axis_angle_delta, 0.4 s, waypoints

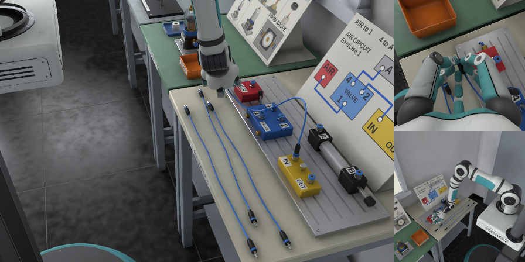R 596 248 68, 33 60 -73, 33 -80 -51, 20, tips 0 -17 145, 16 -5 145, 12 13 145, -13 14 145, -16 -6 144. Base. Camera 206 -770 771, 22 74 -64, 96 -29 0

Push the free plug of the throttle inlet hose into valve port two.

position: 2.1 -0.5 0.1; rotation: 0.26 -0.87 -0.41 15.5; gripper: 1.6; thumb: 0.0 0.0 0.0; index: 0.1 0.0 0.0; middle: -0.3 -0.1 -0.1; ring: 0.3 -0.1 -0.1; little: 0.0 0.0 0.0
